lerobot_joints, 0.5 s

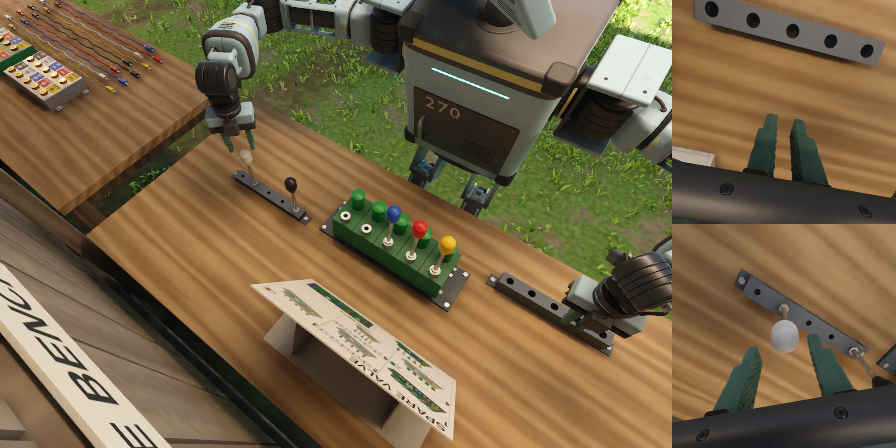R joints 101 79 -82 106 90 -92 -17, 419 -458 190, 0 1 -100, -70 72 1, 46. L joints 95 82 -79 120 88 -89 38, 374 408 171, 0 -1 -100, 1 100 -1, 14. Torso joints 473. Base. Camera 811 170 904, -41 -33 -85, -59 81 -3
{"right_j1.pos": 101.0, "right_j2.pos": 78.6, "right_j3.pos": -81.8, "right_j4.pos": 105.9, "right_j5.pos": 89.6, "right_j6.pos": -92.1, "right_j7.pos": -17.1, "right_grip.pos": 42, "left_j1.pos": 94.9, "left_j2.pos": 81.8, "left_j3.pos": -79.0, "left_j4.pos": 120.4, "left_j5.pos": 87.9, "left_j6.pos": -89.2, "left_j7.pos": 38.1, "left_grip.pos": 13, "t1.pos": 473.2, "forward.pos": 0.0, "left.pos": 0.0, "turn_left.pos": 0.0}

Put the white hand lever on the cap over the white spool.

{"right_j1.pos": 96.5, "right_j2.pos": 78.3, "right_j3.pos": -83.5, "right_j4.pos": 105.7, "right_j5.pos": 87.0, "right_j6.pos": -86.4, "right_j7.pos": -16.8, "right_grip.pos": 42, "left_j1.pos": 94.9, "left_j2.pos": 81.8, "left_j3.pos": -79.0, "left_j4.pos": 120.4, "left_j5.pos": 88.0, "left_j6.pos": -89.2, "left_j7.pos": 38.1, "left_grip.pos": 13, "t1.pos": 473.2, "forward.pos": 0.2, "left.pos": 0.0, "turn_left.pos": 0.0}
